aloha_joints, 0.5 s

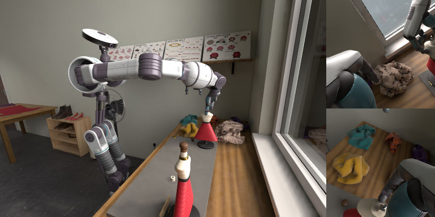R joints 105 22 -109 61 -53 64 140, 799 -48 1074, -23 -15 -96, 28 94 -21, 24, tips 21 25 154, 23 82 155, 9 56 79. L joints 118 53 -108 109 72 -55 48, 716 194 1183, 0 0 -100, -96 27 -1, 66, tips 21 1 153, 21 -115 156, 8 -54 93. Torso joints 554. Base. Camera 639 -1113 1378, -14 96 -25, 99 14 -4
[2.059, 0.930, -1.891, 1.895, 1.257, -0.960, 0.832, 0.55, 0.021, 0.001, 0.153, 0.021, -0.115, 0.156, 0.008, -0.054, 0.093, 1.837, 0.391, -1.900, 1.071, -0.931, 1.116, 2.440, 0.20, 0.021, 0.025, 0.154, 0.023, 0.082, 0.155, 0.009, 0.056, 0.079, 0.554, 0.000, 0.000, 0.000]

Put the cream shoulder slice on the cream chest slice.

[1.986, 0.889, -1.930, 2.008, 0.999, -1.061, 1.242, 0.33, 0.023, -0.019, 0.141, 0.022, -0.100, 0.148, 0.008, -0.054, 0.093, 1.879, 0.419, -1.901, 1.131, -0.933, 1.125, 2.478, 0.29, 0.022, 0.020, 0.154, 0.022, 0.094, 0.155, 0.009, 0.054, 0.086, 0.554, 0.000, 0.000, 0.000]
